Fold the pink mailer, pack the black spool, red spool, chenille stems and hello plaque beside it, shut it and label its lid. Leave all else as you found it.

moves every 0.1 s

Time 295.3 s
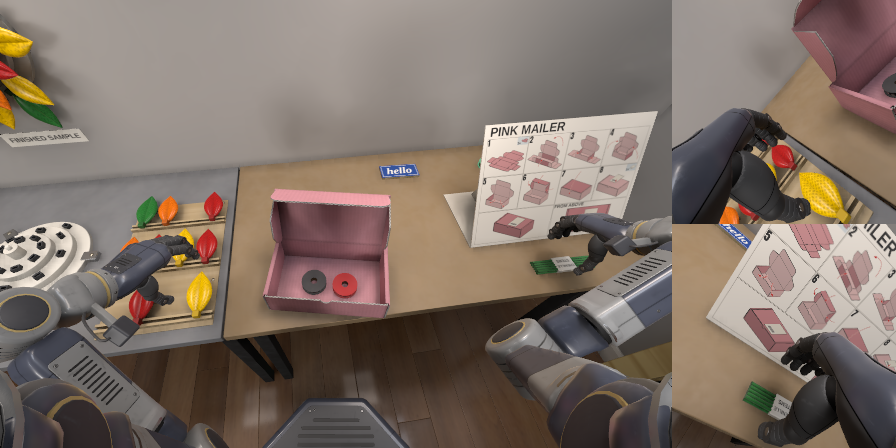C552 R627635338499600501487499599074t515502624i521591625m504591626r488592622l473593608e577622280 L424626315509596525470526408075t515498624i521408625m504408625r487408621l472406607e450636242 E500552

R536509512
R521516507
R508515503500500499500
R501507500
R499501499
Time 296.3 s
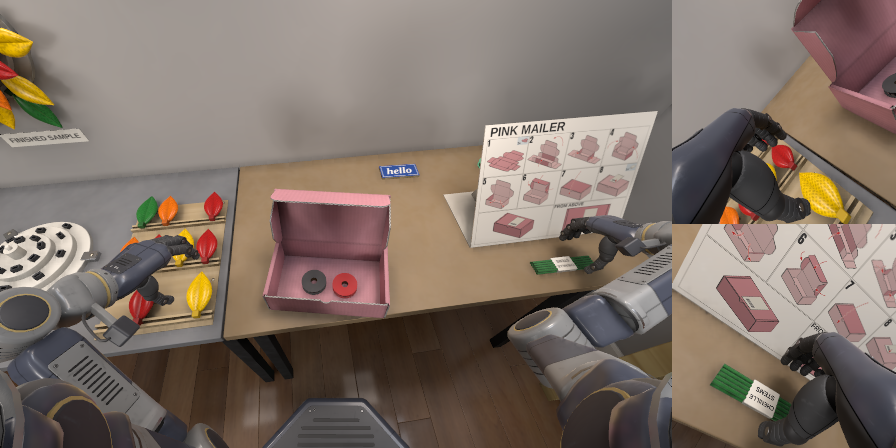C552 R638644342500600501487499599070t515504624i521589625m504590626r488590622l473589609e583618282 L424626315508596525470526408075t515498624i521408625m504408625r487408621l472406607e450636242 E500552

R502526499t500505500r500496500l500492501
R501524499t500505500i500494500m500495500r500495500l500495500
R500521499t500505500i500495500m500495500r500495500
R500517499t500505500i500495500m500495500r500495500l500496500
R499510499t500505500i500495500m500495500r500495500l500496500
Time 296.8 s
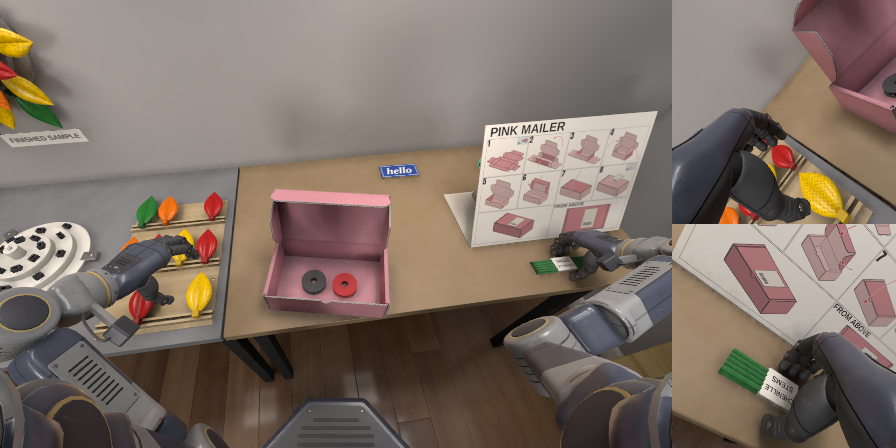C552 R639656342500600501487499599056t515511624i521580625m504582626r488583622l473581609e581620280 L424626315508596525470526408075t515498624i521408625m504408625r487408621l472406607e450636242 E500552

Rt500504500i500495500m500495500r500495500l500496500
Rt500505500i500495500m500495500r500495500l500496500
Ri500495500m500494500r500495500l500496500
Rt500505500i500495500m500494500r500495500l500496500
Rt500505500i500495500m500494500r500495500l500496500
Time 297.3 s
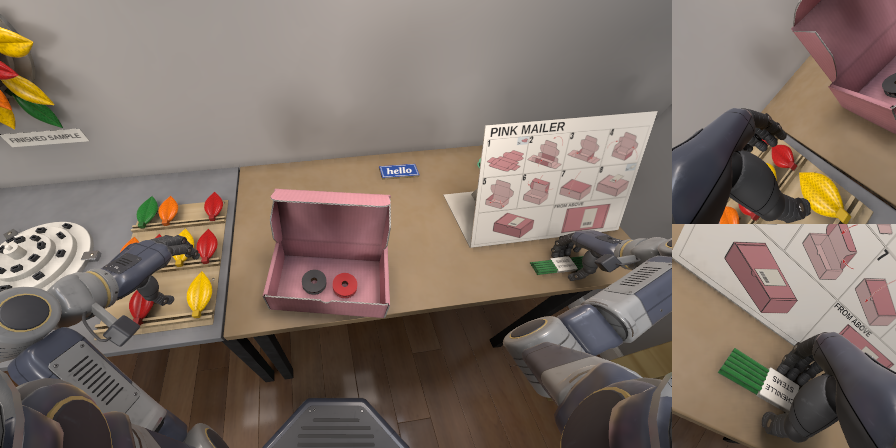C552 R639656342500600501487499599045t515513624i521573625m504574626r488575622l473575609e581621280 L424626315509596525470526408075t515498624i521408625m504408625r487408621l472406607e450636242 E500552

Rt500505500i500495500m500494500r500495500l500496500
Rt500506500i500495500m500494500r500495500l500496500
Rt500506500i500495500m500494500r500494500l500496500
Rt500506500i500495500m500494500r500494500l500495500
Rt500507500i500495500m500494500r500494500l500495500
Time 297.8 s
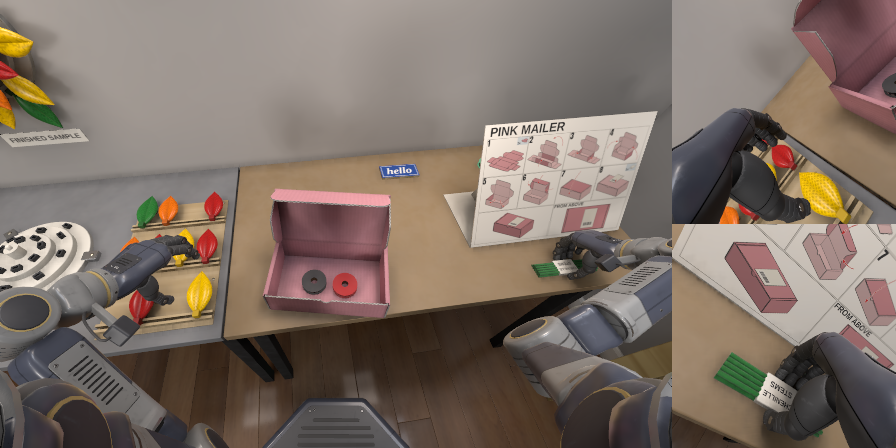C552 R639656342500600501487499599034t515516625i521565625m504565626r488567622l473568609e581621280 L424626315509596525470526408075t515498624i521408625m504408625r487408621l472406607e450636242 E500552

Rt500503500i500495500m500494500r500494500l500495500
Rt500504500i500499500m500499500r500493500l500494500
Rt501509499i500498499m500499499
Rt501515497i500496498m500498498r500498499
Rt501518497i500495498m500497498r500497499
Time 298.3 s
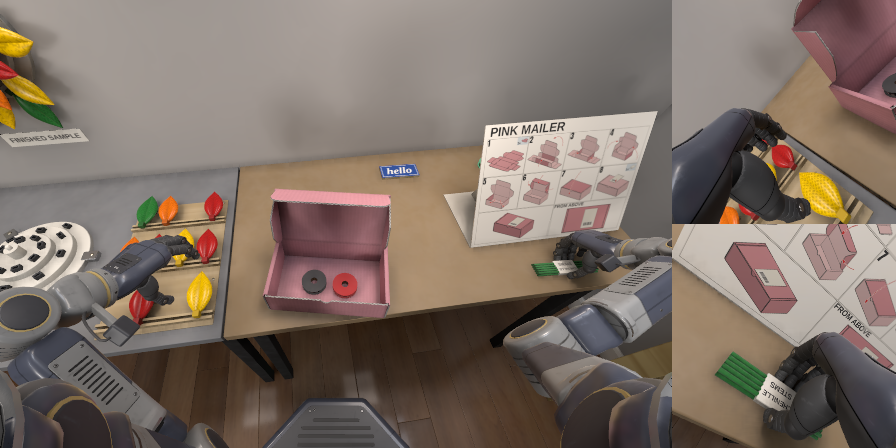C552 R639656342500600501487499599030t515518624i521563625m504563625r487562622l473561609e581620280 L424626315509596525470526408075t515498624i521408625m504408625r487408621l472406607e450636242 E500552

hold
R499499500i500493499m500495499l500498500
R499489500
R499479500t499514498i500492498r500497499
R500475499
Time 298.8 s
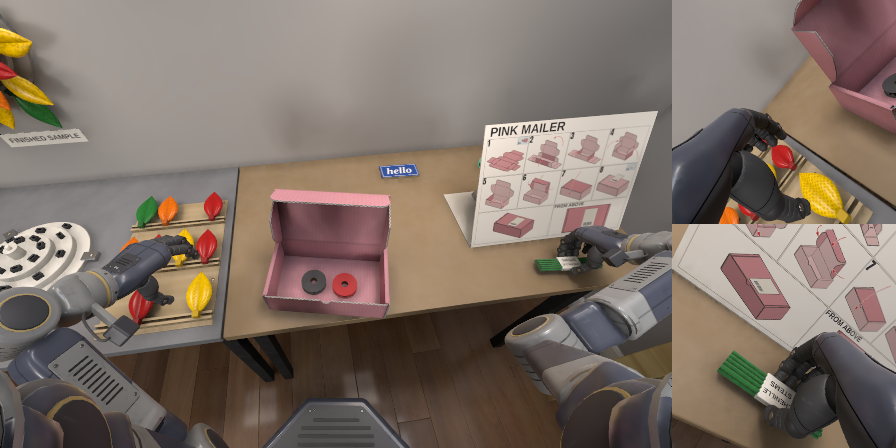C552 R639651342500600501487499599027t516520625i521562625m504562625r487561622l473559609e581620280 L424626315508597525470526408075t515498624i521408625m504408625r487408621l472406607e450636242 E500552

R499479499
R499487499
hold
R500499499
R500499499
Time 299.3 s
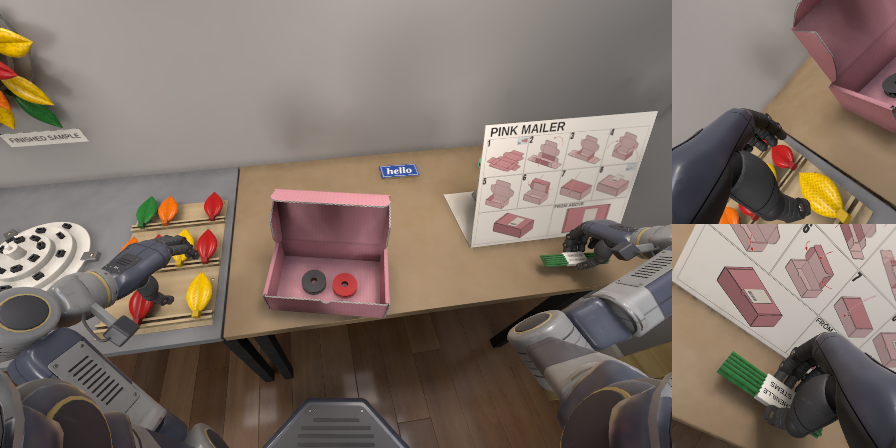C552 R639646342500600501487499599026t515520625i521562625m504562625r487561622l473559609e582619281 L424626314508596525470526408075t515498624i521408625m504408625r487408621l472406607e450636242 E500552

R499496499
R497484498
R492472497
R478469492500501500500
R464474487
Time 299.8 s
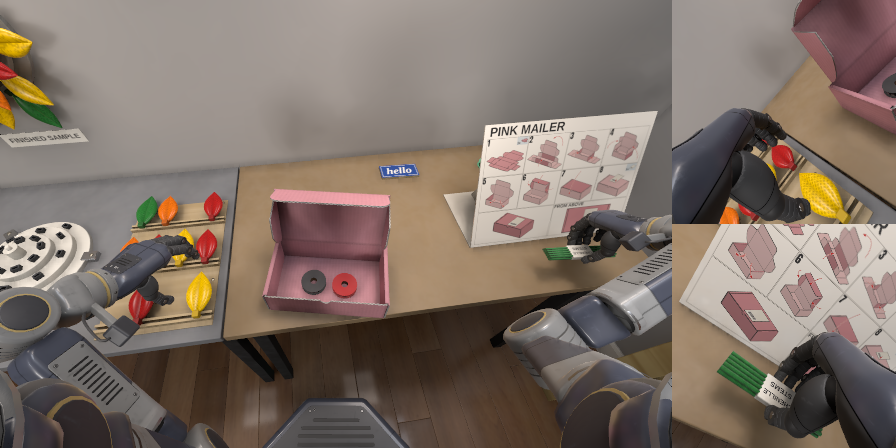C552 R632635340500600501488499599026t515520625i521562625m504562625r487561622l473559609e581619282 L424626314508597525470526408075t515498624i521408625m504408625r487408621l472406607e450636242 E500552

R455485483500501500500e472517492
R450493482500502501500
R448497482499502501500t498513497i499494498r501497499
R448497481
R449497481499501501500
